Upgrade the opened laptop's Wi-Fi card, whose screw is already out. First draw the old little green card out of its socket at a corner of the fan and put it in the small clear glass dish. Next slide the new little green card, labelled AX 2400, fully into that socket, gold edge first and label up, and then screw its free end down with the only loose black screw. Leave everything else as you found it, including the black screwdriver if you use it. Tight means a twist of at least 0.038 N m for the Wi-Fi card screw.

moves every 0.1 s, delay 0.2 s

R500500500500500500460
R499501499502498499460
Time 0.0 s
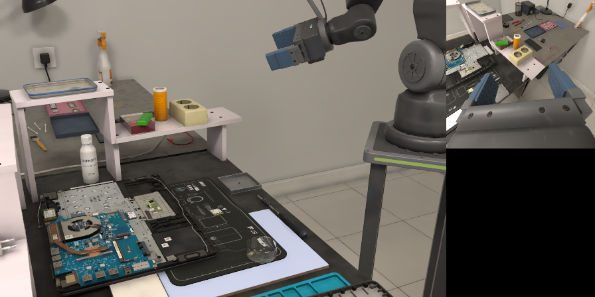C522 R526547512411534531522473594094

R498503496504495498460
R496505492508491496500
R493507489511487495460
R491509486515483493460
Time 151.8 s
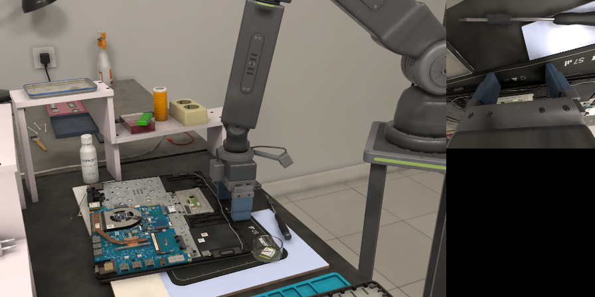C522 R504618462496600499530500405084

R483499498500498501500
R482499498500498501500
R482500498500497501500
R483500499500497501500
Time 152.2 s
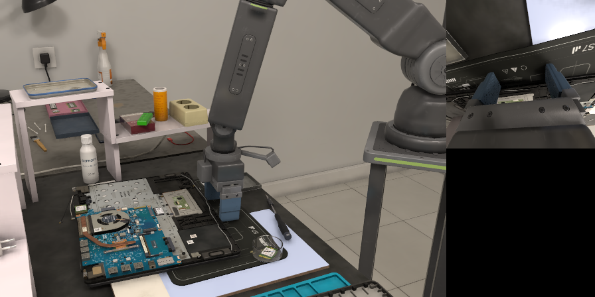C522 R498618462496600499533500406084

R483500498500498501500
R482499498500498501500
R482499498500497501500
R483499499
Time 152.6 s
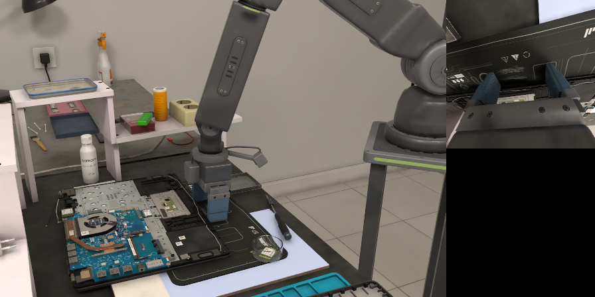C522 R491618461496600499537500407084

R485500499500498501500
R490500499
hold
hold
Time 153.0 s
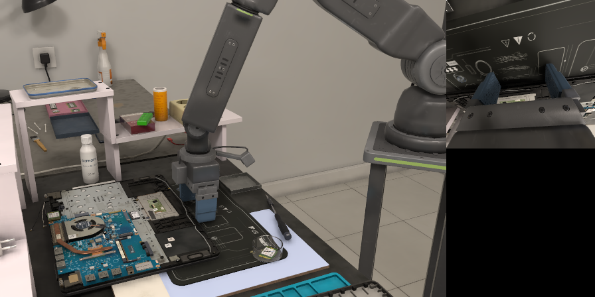C522 R486618461496600499540500408084

hold
R501494501
R504487502
R505476502
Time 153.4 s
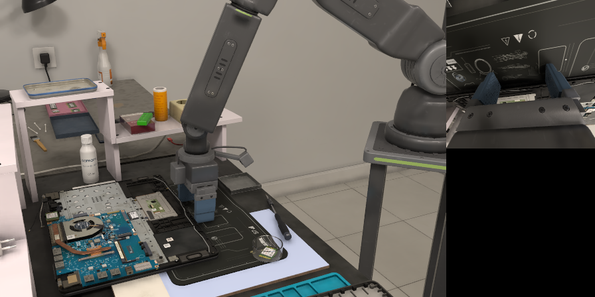C522 R485618461496600499540500408084

R502467501500500500496
R499457501500500501500
R497452501501500503500
R497455500501500504500
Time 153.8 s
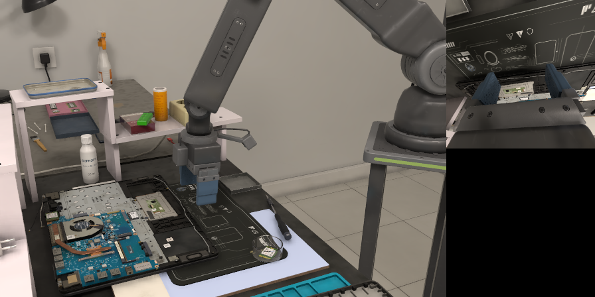C522 R486606461495600499540501408084

R497463500501500505500
R498473500501500504500
R499482500502500503500
R500491500501500502500
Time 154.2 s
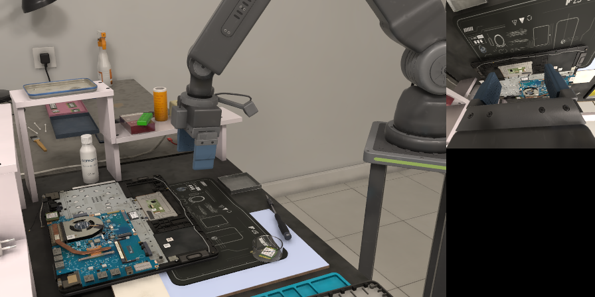C522 R485589461489599500540504408080

hold
hold
hold
hold
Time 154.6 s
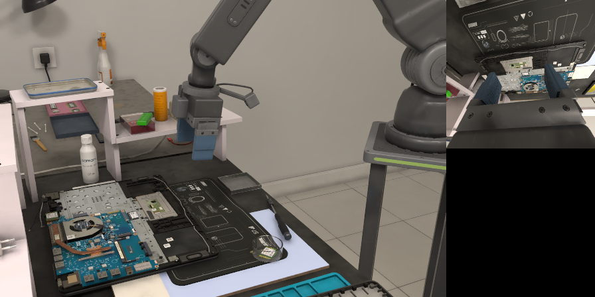C522 R485585461486599501540506408080

hold
hold
hold
hold
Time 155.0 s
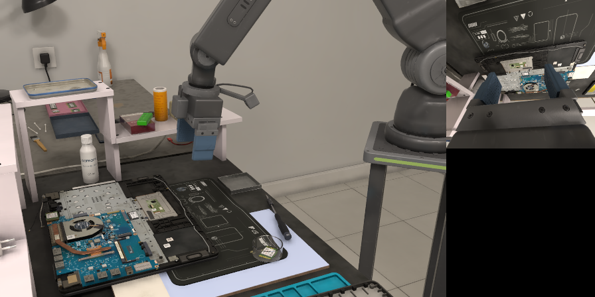C522 R485586461486599501540506408080

hold
hold
hold
hold
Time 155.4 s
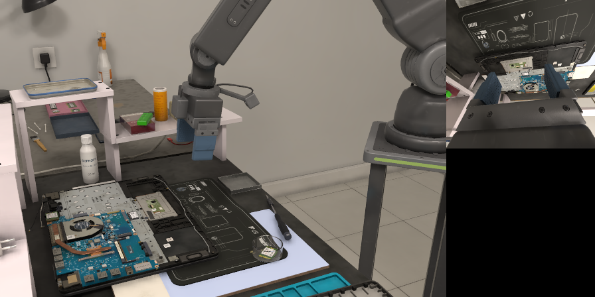C522 R485586461486599501540506408080

done
